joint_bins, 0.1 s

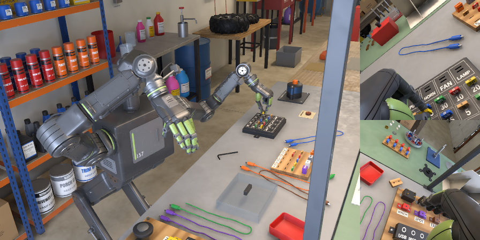R joints 136 38 -84 96 -81 101 -120, 419 -142 1185, 0 0 -100, 100 0 0, 96, tips 15 -12 123, 21 106 124, 4 106 125, -13 107 122, -28 104 102. L joints -33 56 88 102 74 -102 -12, 218 636 939, 5 0 -100, -96 -27 -5, 0, tips 16 -38 124, 17 -54 125, 6 -45 63, -10 -43 56, -22 -42 51. Torso joints 288. Base. Camera 1055 -758 1676, -64 63 -44, 72 69 -5

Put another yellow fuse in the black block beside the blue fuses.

128 128 128 128 128 128 128 255 128 128 128 128 128 128 128 128 128 128 128 128 128 128 128 128 126 127 128 127 130 126 0 128 128 128 128 128 128 128 128 128 128 128 128 128 128 128 128 128 128 128
